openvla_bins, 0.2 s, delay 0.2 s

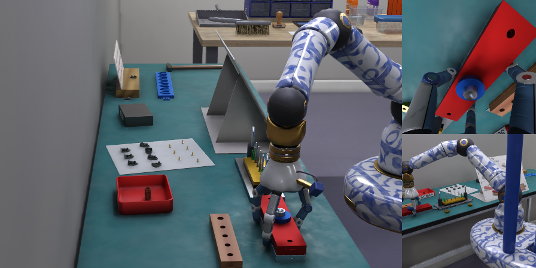R 160 186 1288, -1 94 33, -99 2 -10, 86, tips 0 -28 150, 51 37 146, -51 36 146. Base. Camera 623, 2 -94 -34

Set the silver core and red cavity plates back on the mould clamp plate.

129 101 118 128 128 128 128 128 128 128 128 128 128 128 128 128 128 128 128
